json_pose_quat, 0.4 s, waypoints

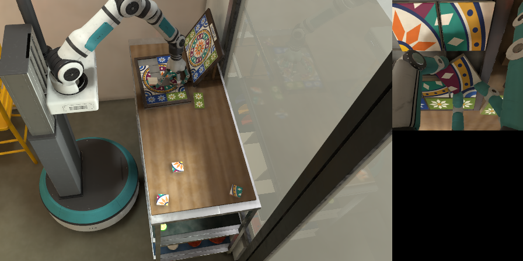R 558 179 45, 1 -20 -98, 62 -77 16, 54, tips 0 -35 147, 107 -35 135, 21 29 146, -19 28 146, -106 -34 135. Base. Camera 299 -1087 1539, 17 52 -83, 98 -18 9
{"arm": {"position": [0.558, 0.179, 0.045], "rotation": [0.098, 0.939, 0.327, -0.030], "gripper": 0.054, "thumb": [0.000, -0.035, 0.147], "index": [0.107, -0.035, 0.135], "middle": [0.021, 0.029, 0.146], "ring": [-0.019, 0.028, 0.146], "little": [-0.106, -0.034, 0.135]}, "base": [0.000, 0.000, 0.000]}

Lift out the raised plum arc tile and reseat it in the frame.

{"arm": {"position": [0.559, 0.180, 0.059], "gripper": 0.039, "thumb": [0.000, -0.029, 0.145], "index": [0.102, -0.033, 0.138], "middle": [0.019, 0.026, 0.145], "ring": [-0.018, 0.024, 0.145], "little": [-0.100, -0.032, 0.140]}}
